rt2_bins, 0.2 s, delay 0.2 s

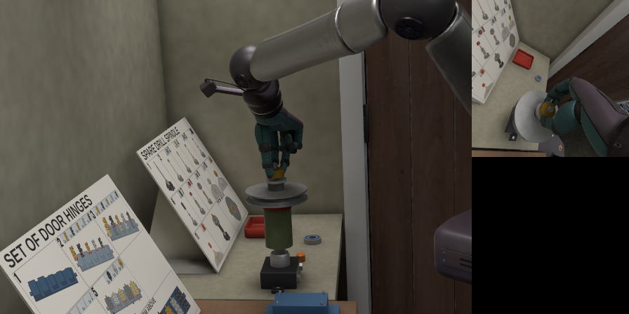R 495 186 231, -1 0 -100, 46 -89 -1, 24, tips 17 26 124, 24 65 125, 6 66 125, -9 40 60, -21 39 55. Base. Camera -562 1080 559, 78 -59 -21, -61 -79 -7

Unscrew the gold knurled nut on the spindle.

0 127 128 127 127 130 207 229 127 125 128 128 130 128 128 129 128 129 129 127 128 129 127 128 128 128
